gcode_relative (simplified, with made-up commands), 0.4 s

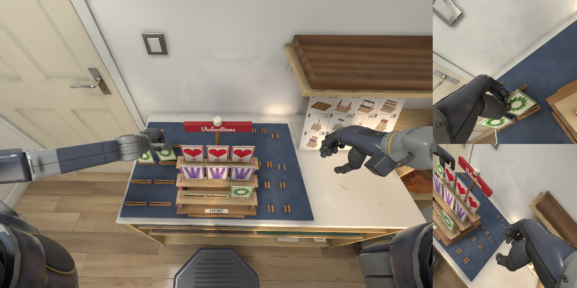R 340 -291 364, -1 0 -100, 96 29 -1, 32, tips 15 23 124, 21 70 126, 4 70 125, -12 71 122, -27 73 109. L 533 230 141, 10 0 -100, -100 1 -10, 0, tips 15 -39 124, 24 -53 125, 6 -52 125, -10 -43 56, -22 -42 51. Base. Head 0 54. Camera 106 0 765, 58 0 -81, 0 -100 0

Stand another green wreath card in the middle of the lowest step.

T1 G91 G1 X0.0 Y0.0 Z0.0 A0.0 B0.0 C0.0 S32.2
T2 G91 G1 X-28.3 Y-5.1 Z73.2 A-0.1 B-0.4 C-0.5 S0.0
